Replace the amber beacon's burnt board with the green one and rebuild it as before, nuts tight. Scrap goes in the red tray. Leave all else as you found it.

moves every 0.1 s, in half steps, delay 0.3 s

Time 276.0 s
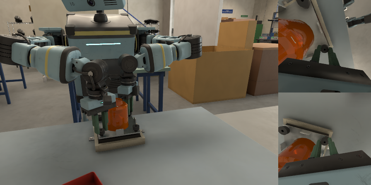C518 R464580394500600499422500437023e391510412 L489581433500600500542500591025e558514463

R499504502500616500500 L499502502502616501500
R499504502500614500500e500496500 L499502502500616500500
R499504502500614500500 L499502502500614500500
R499504502502612501500e502494501 L499502502502612501500e498494499
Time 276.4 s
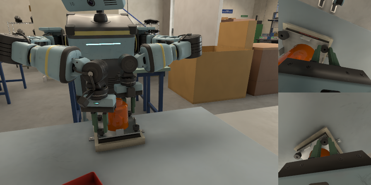C518 R464580394500600499402500519023e391509412 L488581433500600500596500527025e558513463

R500504500500602500500 L499502502502600501500
R500504500500582500500 L501502503500582500500
R500504500500550500500 L501502503500550500500
hold
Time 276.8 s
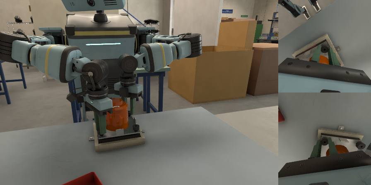C518 R464580394499600500448500585023e392508412 L488581433500600500585500447025e557512463

hold
R500504500500500500500
R500504500500500500510 L501502503502500501510
L501502503502500501508
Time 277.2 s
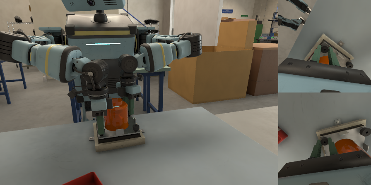C518 R464580394499600499476500597023e392508413 L488581433500600500565500424025e557512463

L500502500
hold
R500500500500496500500 L500500500500496500500
R500500500500472500500 L500500500500470500500
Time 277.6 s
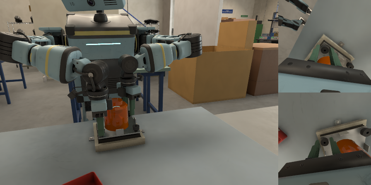C518 R464581394499600500476500597033e392508412 L489581434500600501564501424033e558512463

R502500501500440500500e500498500 L500500500500440500500
R500500500500412500500 L500500500501414498500
R500500500500396500500 L500500500501396498500e499498497
R500500500502390501500e498504499 L500500500500388500500
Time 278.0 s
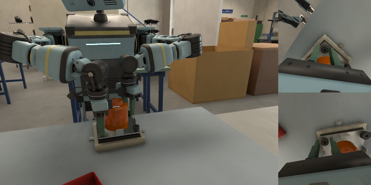C518 R464581394499600499468500595033e392508412 L488581434500600501571501430033e558512463

R500500500502386501500 L500500500500384500500
R500498500500384500500e497500501 L500500500500384500500
R499502502500384500500 L500500500500386500500
R500500500500384500500 L500500500501386498500
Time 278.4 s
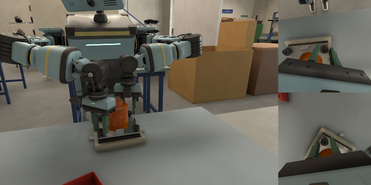C518 R464581394499600500408500540033e392509412 L488581434500600500600500506033e558512463

R500502500500386500500e500504500 L500502500503384499500
R501500498500386500500 L498500499500386500500
R500500500500386500500 L500500500500386500500e502500501
R499500502500386500500 L502500501500386500500
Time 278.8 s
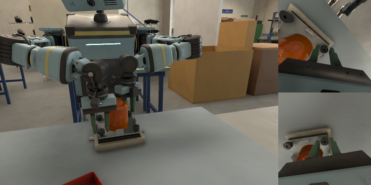C518 R464581394500600500410499456033e391510412 L488581434501600501561499579033e558514463

R500500500500386500500e500498500 L500498500500386500500
R500500500500386500500 L500500500501386498500
R500500500500386500500 L500502500501386498500
R500500500500384500500e500502500 L498500499500384500500e500504500
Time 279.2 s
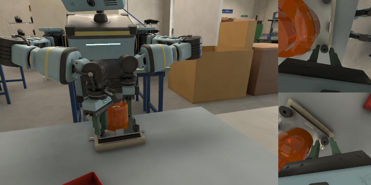C518 R464581394500600500474500403033e391511412 L489581434500600500480500598033e558514464

R500500500500386500500 L500500500500386500500
R500500500500386500500 L500500500501386498500
R500500500500386500500e500502500 L500500500501386498500
R499500497498384499500 L500500500500384500500
